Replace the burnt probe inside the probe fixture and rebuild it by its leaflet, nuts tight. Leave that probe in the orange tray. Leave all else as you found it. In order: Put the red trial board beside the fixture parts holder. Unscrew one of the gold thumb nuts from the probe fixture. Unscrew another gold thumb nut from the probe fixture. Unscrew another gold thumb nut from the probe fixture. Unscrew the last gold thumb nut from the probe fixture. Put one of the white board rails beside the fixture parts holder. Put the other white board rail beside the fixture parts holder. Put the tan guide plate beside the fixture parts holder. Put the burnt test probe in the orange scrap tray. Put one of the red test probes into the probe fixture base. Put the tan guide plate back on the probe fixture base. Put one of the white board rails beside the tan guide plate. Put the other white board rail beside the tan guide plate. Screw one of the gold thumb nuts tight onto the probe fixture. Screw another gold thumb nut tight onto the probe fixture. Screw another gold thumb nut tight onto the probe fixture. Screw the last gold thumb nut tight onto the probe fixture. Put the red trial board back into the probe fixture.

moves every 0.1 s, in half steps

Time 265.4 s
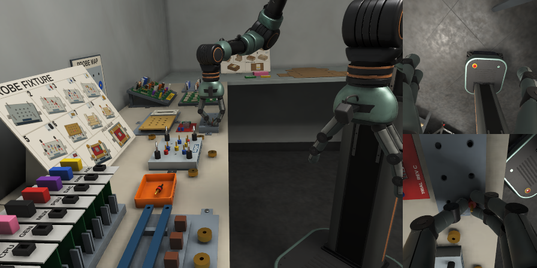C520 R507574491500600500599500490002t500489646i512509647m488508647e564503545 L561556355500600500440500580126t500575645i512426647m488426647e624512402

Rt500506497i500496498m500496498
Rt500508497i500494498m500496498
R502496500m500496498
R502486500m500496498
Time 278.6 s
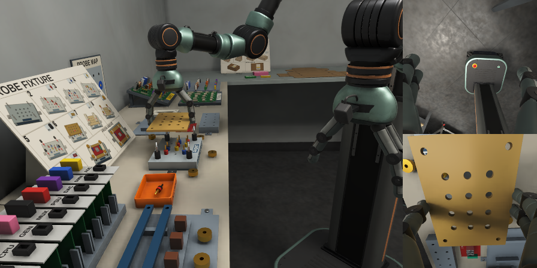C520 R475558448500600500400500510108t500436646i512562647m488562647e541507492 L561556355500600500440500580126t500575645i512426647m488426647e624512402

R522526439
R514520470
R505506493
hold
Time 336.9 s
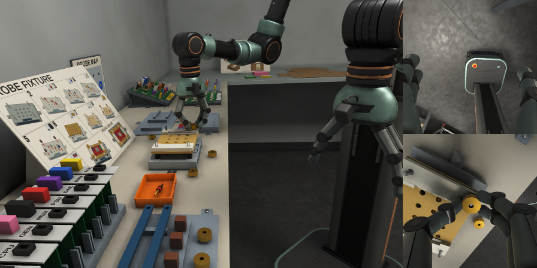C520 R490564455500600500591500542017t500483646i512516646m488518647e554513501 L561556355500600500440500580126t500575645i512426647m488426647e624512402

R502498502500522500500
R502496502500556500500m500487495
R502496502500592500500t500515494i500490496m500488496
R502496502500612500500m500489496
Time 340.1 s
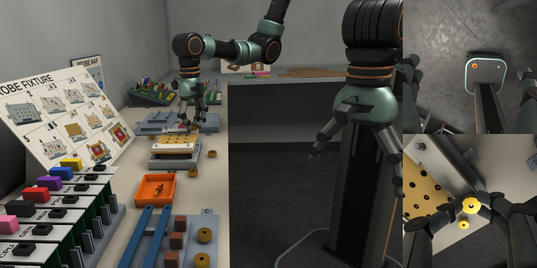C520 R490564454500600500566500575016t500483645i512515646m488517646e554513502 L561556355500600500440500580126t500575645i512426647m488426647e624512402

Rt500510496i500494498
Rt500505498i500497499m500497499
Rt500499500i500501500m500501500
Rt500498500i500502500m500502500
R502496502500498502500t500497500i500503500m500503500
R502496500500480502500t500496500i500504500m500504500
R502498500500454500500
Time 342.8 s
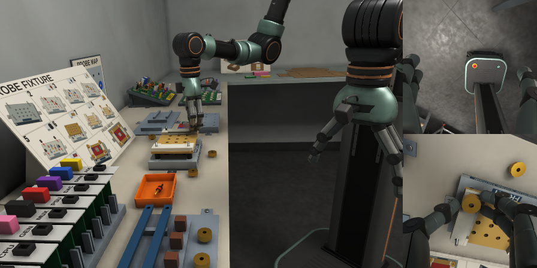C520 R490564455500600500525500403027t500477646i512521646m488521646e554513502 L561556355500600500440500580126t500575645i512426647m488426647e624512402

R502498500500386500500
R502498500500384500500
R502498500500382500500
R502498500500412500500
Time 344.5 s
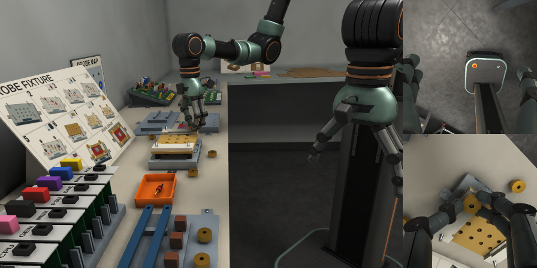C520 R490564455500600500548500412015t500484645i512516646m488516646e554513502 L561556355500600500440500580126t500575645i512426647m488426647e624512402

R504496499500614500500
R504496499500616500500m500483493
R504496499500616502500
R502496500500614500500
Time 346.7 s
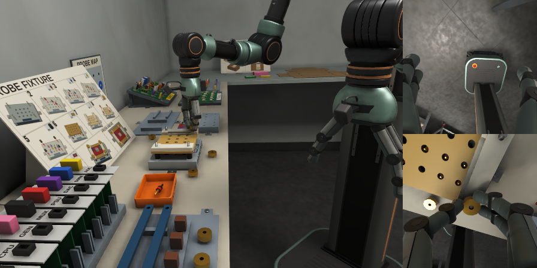C520 R490564454499600500467500595015t500483645i512512645m488518647e555513501 L561556355500600500440500580126t500575645i512426647m488426647e624512402

Rt500498500i500502500m500502500
R506494503t500497500i500503500m500503500
R506480501t500495500i500506500m500505500
R503466494500492498500t500494500i500509501m500504500
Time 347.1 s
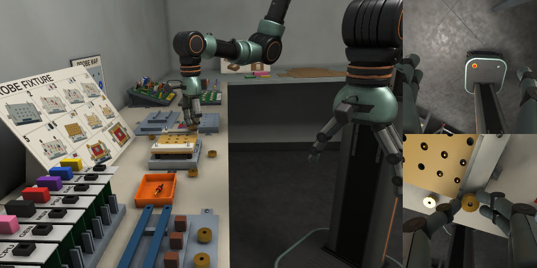C520 R491563455500600500468500595022t500479646i512516646m488521647e555513502 L561556355500600500440500580126t500575645i512426647m488426647e624512402

R502454471500468500500i500509501
R501456445500440500500i500505501
R502470419500412500500
R502488405500394500500
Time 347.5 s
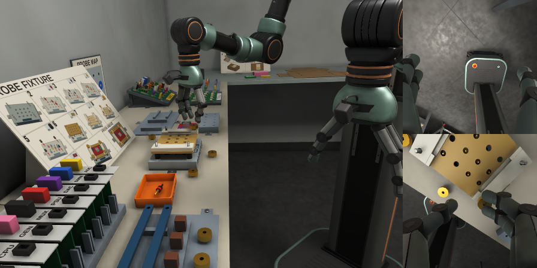C520 R490555444500600500433500574032t500475646i512524647m488524647e553512491 L561556355500600500440500580126t500575645i512426647m488426647e624512402

R502498403500388500500
R502500403500388500500
R502502403500386500500
R502512405498390500500
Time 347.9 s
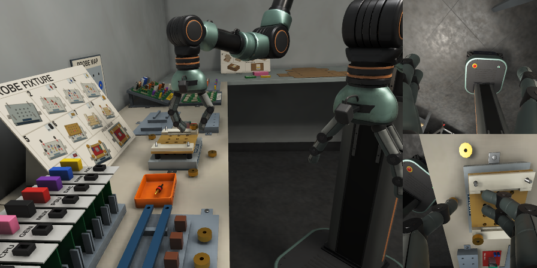C520 R490555425501600500401500511032t500475646i512524647m488524647e552506472 L561556355500600500440500580126t500575645i512426647m488426647e624512402

R502538417498404502500
R502562435498424502500
R502570466498456500500
R501562490498484500500
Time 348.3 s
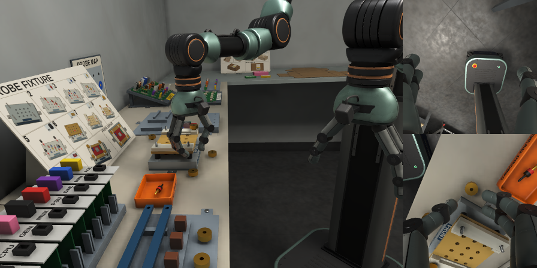C520 R490567408500600500415501448032t500475646i512524647m488524647e549500462 L561556355500600500440500580126t500575645i512426647m488426647e624512402

R502536502
hold
hold
R502496502500500500500
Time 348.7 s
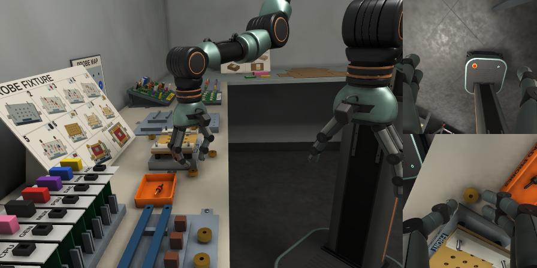C520 R490571408500600500415500447032t500475646i512524647m488524647e548500462 L561556355500600500440500580126t500575645i512426647m488426647e624512402

hold
R500498502
R501508504
R501538504
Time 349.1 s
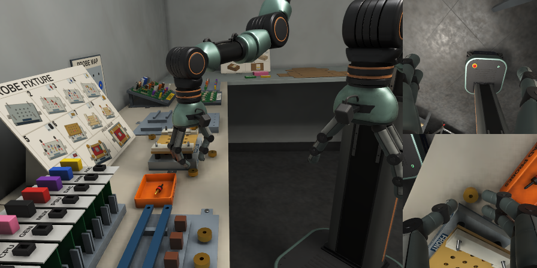C520 R490572408500600500415500447032t500475646i512524647m488524647e548499462 L561556355500600500440500580126t500575645i512426647m488426647e624512402

R500556502
R500538502
hold
hold
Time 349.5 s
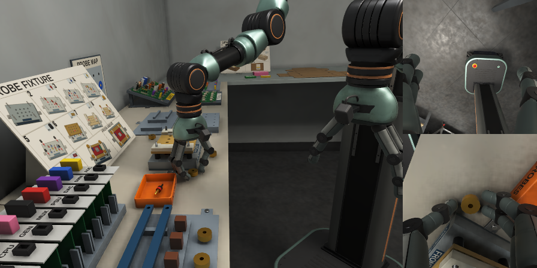C520 R490580409500600500415500447032t500475646i512524647m488524647e545497461 L561556355500600500440500580126t500575645i512426647m488426647e624512402

hold
hold
Rt500502500i500498500m500498500
Rt500505500i500495500m500495500
Rt500505500i500495500
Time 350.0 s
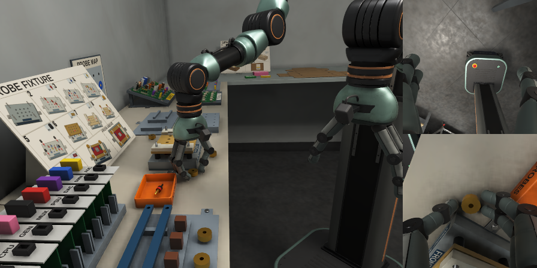C520 R490580409500600500415500447029t500476646i512522647m488522647e545497461 L561556355500600500440500580126t500575645i512426647m488426647e624512402

Rt500505500i500495500m500495500
Rt500505500i500495500m500495500
Rt500505500i500495500m500495500
Rt500504499i500497499m500497499
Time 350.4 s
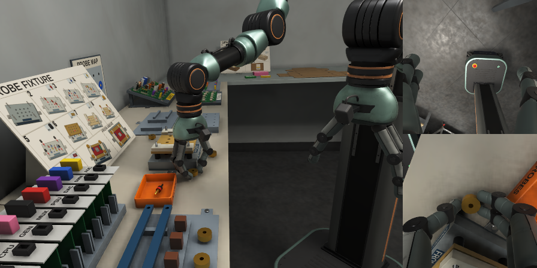C520 R490580409500600500415500447019t500481646i512517647m488517647e545497461 L561556355500600500440500580126t500575645i512426647m488426647e624512402

R502496502t500508496i500493497m500494497
R502482502t500513494i500490496m500491496
R502464502500498500500t500512495
R500442502500492500500t500510497i500492498m500493498
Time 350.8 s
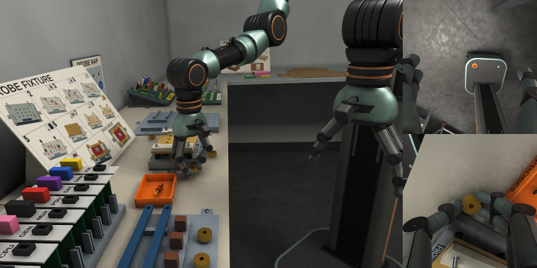C520 R490577409500600500416500446015t500483645i512516646m488516646e547498462 L561556355500600500440500580126t500575645i512426647m488426647e624512402

R497426504500482500500t500509497
R487424510500450500500
R478436517500418500500t500511496i500491496m500492497
R473454522500400500500t500512495i500490496m500490497
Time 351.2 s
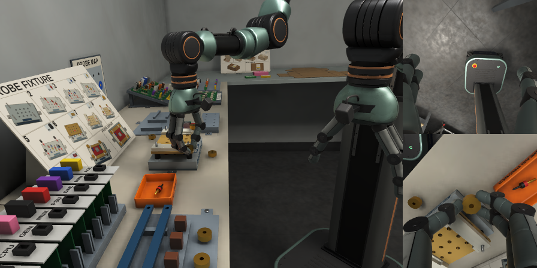C520 R487562410500600500439500421015t500483645i512516647m488516646e547500463 L561556355500600500440500580126t500575645i512426647m488426647e624512402

R470470520500396500500t500514494i500489495m500489496
R472482520500396500500i500489496
R472484520500396502500
R474488519500396500500
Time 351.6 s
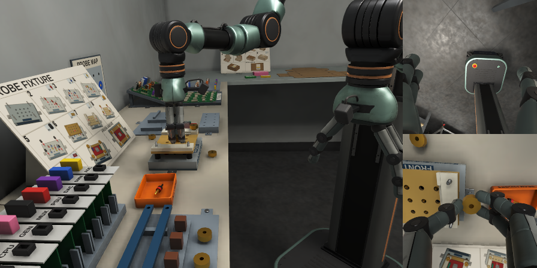C520 R482558414500600500501500400015t500484645i512515646m488515646e543498466 L561556355500600500440500580126t500575645i512426647m488426647e624512402

R472490520502394500500
R470492520500392500500
R470492520500394500500
R472492520500396502500
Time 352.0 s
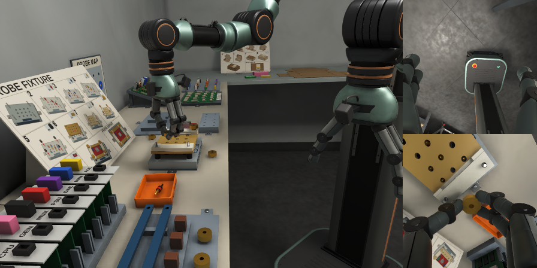C520 R475556418501600500572500430015t500484645i512515646m488515646e537496467 L561556355500600500440500580126t500575645i512426647m488426647e624512402

R472492520500396502500
R474498519500396500500
R472502520500396500500
R476514517500412500500
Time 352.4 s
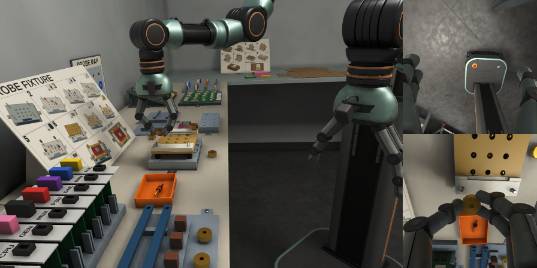C520 R468556422500600500600500508015t500484645i512515646m488515646e533493469 L561556355500600500440500580126t500575645i512426647m488426647e624512402

R483524512500432500500
R493516507500462500500
Rt500509497i500493498m500493498
R502498502498498502500
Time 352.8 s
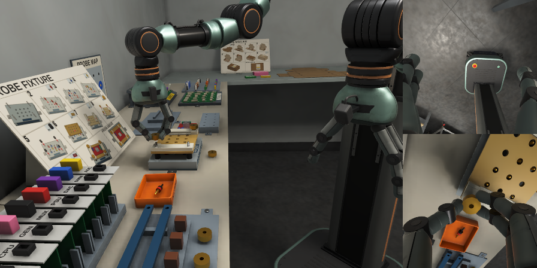C520 R465560424501600500592499539015t500484645i512516646m488515646e530491469 L561556355500600500440500580126t500575645i512426647m488426647e624512402

hold
Ri500492497
R502496500500500500500
R502500500
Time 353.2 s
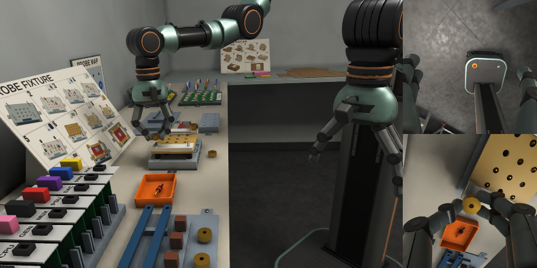C520 R465560424500600500592500540015t500483645i512516646m488516646e531492469 L561556355500600500440500580126t500575645i512426647m488426647e624512402

R502504500
R502506502
R502504502
R502504502
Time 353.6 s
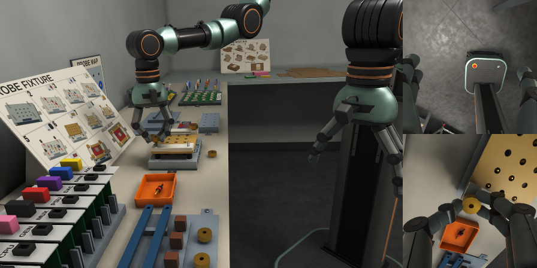C520 R465562424500600500592500540015t500483645i512516646m488516646e530491469 L561556355500600500440500580126t500575645i512426647m488426647e624512402

R502504502
hold
hold
hold
R504500501
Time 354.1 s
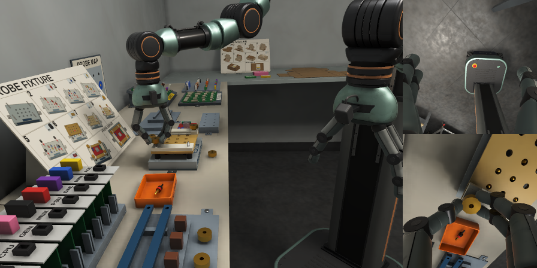C520 R465562424500600500592500540015t500483645i512516646m488516646e530491469 L561556355500600500440500580126t500575645i512426647m488426647e624512402

R504502501
R502502502
R502502502500508500500
R502500502500546500500
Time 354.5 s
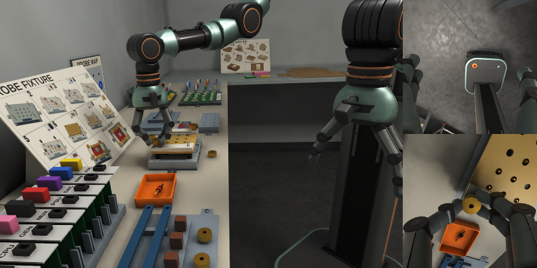C520 R465563424500600500592500539015t500483645i512516646m488516646e530491469 L561556355500600500440500580126t500575645i512426647m488426647e624512402

R502498502500588500500
R502498504500610500500
R502498504500614500500
R502498504500612500500
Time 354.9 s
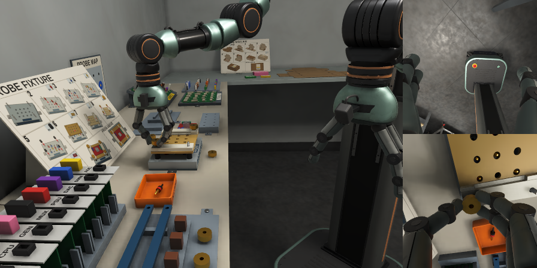C520 R465564424500600500597500477015t500483645i512515646m488516646e530491469 L561556355500600500440500580126t500575645i512426647m488426647e624512402

R502498504500616500500
R502498502500614500500t500510496m500492497
R504498501500614500500
R504496501500614500500i500492497
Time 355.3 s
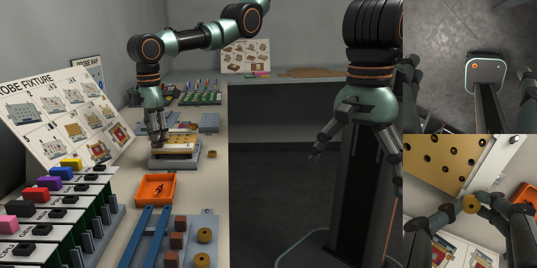C520 R465564424500600500539500408015t500483645i512515646m488515646e530491469 L561556355500600500440500580126t500575645i512426647m488426647e624512402

R504496501500616500500t500511496i500491497m500491497
R504498501500616500500
R504496501500614500500
R504496501500612500500
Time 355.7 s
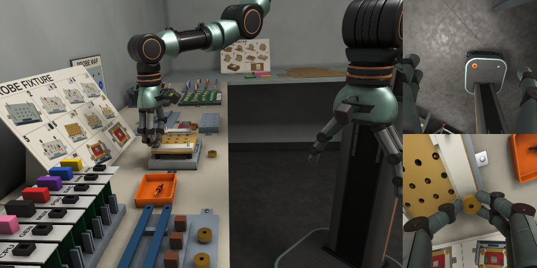C520 R466564424500600500466500406015t500483645i512515646m488515646e531492469 L561556355500600500440500580126t500575645i512426647m488426647e624512402

R502498500500614500500
R502498500500614500500t500512495
R502496500500616500500
R502496500500614500500t500513494m500491496
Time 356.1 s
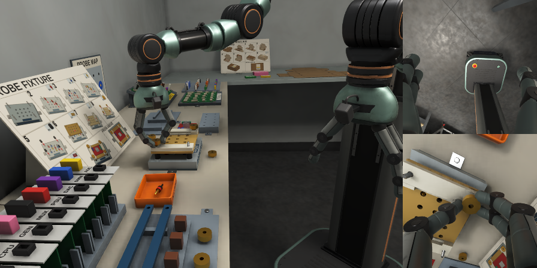C520 R466564424500600500404500472015t500483645i512515646m488515646e530491469 L561556355500600500440500580126t500575645i512426647m488426647e624512402

R502496500500616500500
R502496500500614500500t500511495i500493497m500492497
R502496500500616500500t500510496m500493497
R502496500500616500500i500494498m500494498
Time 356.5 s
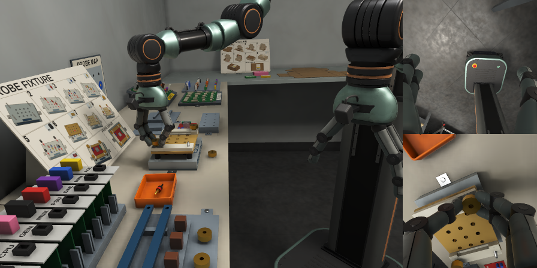C520 R466564424500600500415500553015t500483645i512515646m488515646e530491469 L561556355500600500440500580126t500575645i512426647m488426647e624512402

R500496500500614500500
R500496502500614500500m500493498
R500496502500616502500
R500496502500614502500t500511496i500492497m500492497
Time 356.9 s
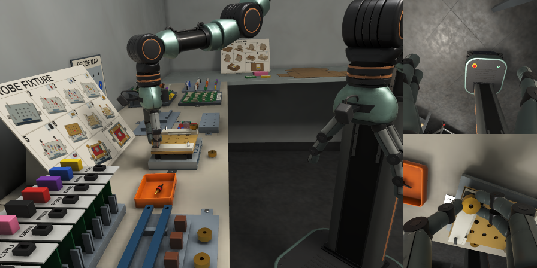C520 R466564424500600500472500596015t500483645i512515646m488515646e530491469 L561556355500600500440500580126t500575645i512426647m488426647e624512402

R500496502500616500500t500513495i500491497m500491496
R500496502500616500500t500514494i500490496m500489496
R500496502500606500500
R502496502500568500500
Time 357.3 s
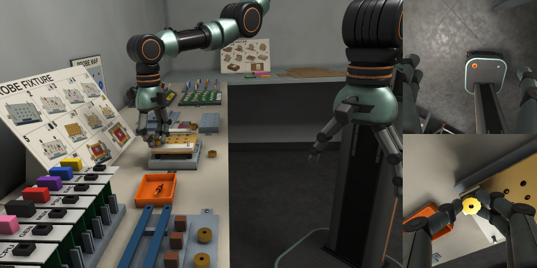C520 R465564424500600500560500580015t500483645i512515646m488515646e530490468 L561556355500600500440500580126t500575645i512426647m488426647e624512402

R502496502
R502496502500504500500
hold
Rt500510496i500492497m500492497
Rt500503499i500497499m500497499
Rt500499500i500501500m500501500
Rt500498500i500502500m500502500
R502496502500498500500t500497500i500503500m500503500
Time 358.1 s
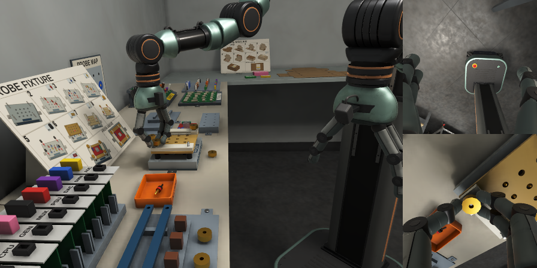C520 R465564424500600500569500573018t500482645i512517646m488517646e530490468 L561556355500600500440500580126t500575645i512426647m488426647e624512402

R502496502500490500500t500497500i500503500m500503500
R504498501500474500500t500498500
R504498501500440500500
R504498501500404500500
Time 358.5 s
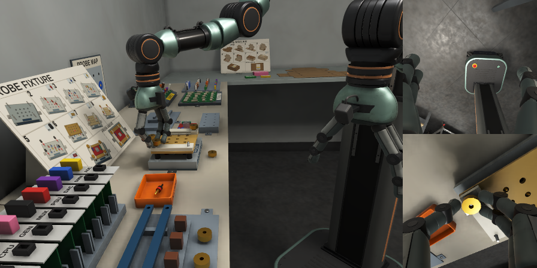C520 R465564424500600500551500586023t500479645i512519646m488520646e530490468 L561556355500600500440500580126t500575645i512426647m488426647e624512402

R504498501500388500500i500501500m500501500
R506498501498386500500t500499500
R506496501498384500500i500502500m500501500
R504496501500382500500m500501500
